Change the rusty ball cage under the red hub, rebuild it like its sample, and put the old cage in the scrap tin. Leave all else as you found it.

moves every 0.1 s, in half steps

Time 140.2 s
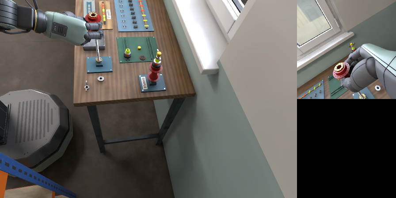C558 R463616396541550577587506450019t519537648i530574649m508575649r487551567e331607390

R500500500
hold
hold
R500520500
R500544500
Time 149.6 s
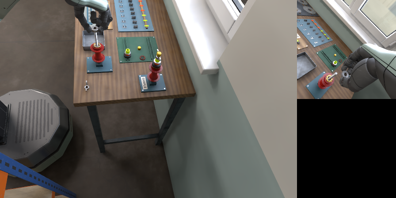C558 R464616394501600500587500549017t520537648i530573649m508573649r486551567e369607383

R495510526500478502500
R498532510
R500528502502498500500
hold
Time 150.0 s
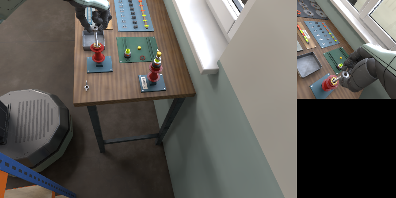C558 R463620398500600500582500558017t520537648i530573649m508573649r486551567e368607383

hold
hold
R500502500502500498500
R498504500502500494500
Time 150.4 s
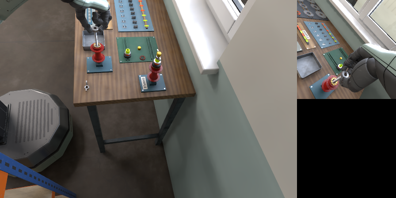C558 R463620398501600501582499558017t520537648i530573649m508573649r486551567e368607383

R498506500502500494500t499511497
R498510500502500496500
R500514500
R500514500
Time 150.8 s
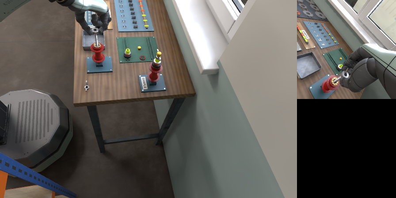C558 R463622398504600502581496558017t519537648i530573649m508573649r486551567e365607383

hold
hold
hold
R500512500
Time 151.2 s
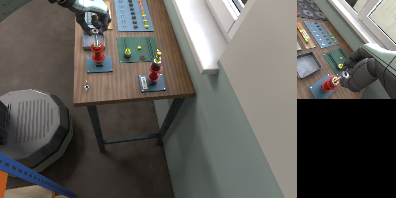C558 R463623398504600502582496558017t519537648i530573649m508573649r486551567e364607384

R500526500
R500538500
R500542500
R502542500
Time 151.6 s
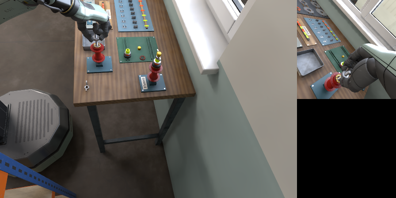C558 R463631398503600502582496558017t519537648i530573649m508573649r486551567e361608384

R500540500
R500530500t500509498m500496498
R500518500t500507498i500496499
hold
